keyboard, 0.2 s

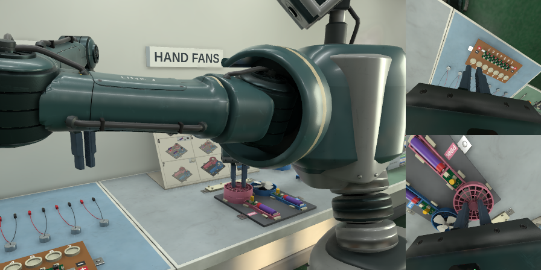R 116 358 945, 0 100 -1, -100 0 -6, 21. L -232 184 597, -1 100 1, -66 0 -75, 12. Base. Camera 417, 0 21 98, 100 -1 0

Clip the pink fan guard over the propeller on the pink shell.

R> f7 x5
